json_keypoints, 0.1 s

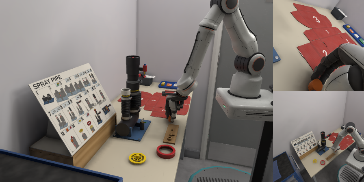R 454 16 31, 1 -4 -100, 26 -96 4, 21, tips 21 44 176, 34 85 178, 9 88 177, -14 58 85, -30 58 76. Base. Camera 526 1194 586, 11 -94 -32, -99 -12 1
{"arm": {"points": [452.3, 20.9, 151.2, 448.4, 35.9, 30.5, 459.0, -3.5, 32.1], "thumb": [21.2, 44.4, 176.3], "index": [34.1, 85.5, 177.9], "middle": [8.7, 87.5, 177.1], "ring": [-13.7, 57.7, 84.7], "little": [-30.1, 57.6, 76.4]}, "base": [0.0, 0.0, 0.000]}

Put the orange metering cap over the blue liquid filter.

{"arm": {"points": [451.6, 21.2, 168.8, 449.6, 28.8, 48.3, 456.3, 3.9, 49.4], "thumb": [24.2, 72.3, 166.8], "index": [31.1, 71.0, 172.9], "middle": [7.9, 75.5, 172.2], "ring": [-14.7, 58.7, 80.8], "little": [-30.1, 58.5, 73.5]}, "base": [0.0, -0.1, 0.000]}
